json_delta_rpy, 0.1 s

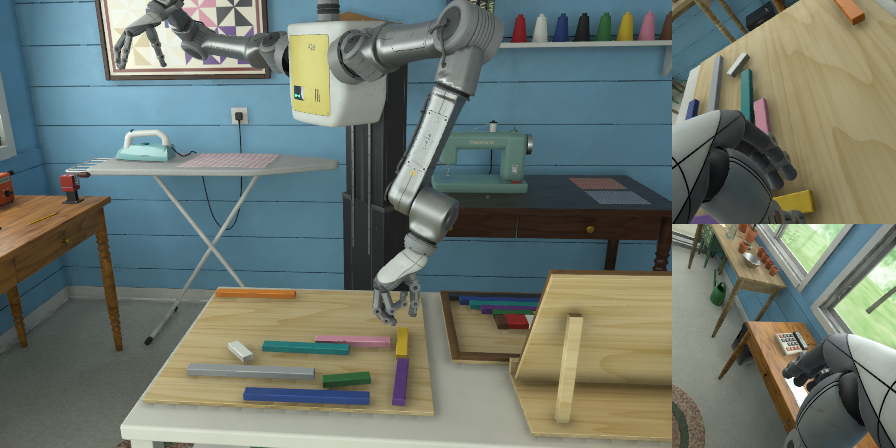R 495 -329 548, 0 0 -100, 100 0 0, 104, tips 9 -10 133, 25 112 135, 7 113 135, -11 113 131. L 270 609 60, -21 8 -97, -91 36 22, 29, tips 15 -28 134, 26 -73 135, 7 -73 135, -11 -43 71. Base. Camera 948 1423 604, -51 -80 -31, -84 54 -2

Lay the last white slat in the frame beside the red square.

{"left": {"position": {"x": 15.5, "y": -6.4, "z": 0.0}, "rotation": {"roll": -0.2, "pitch": -0.5, "yaw": 1.2}, "grip": 0.27}}
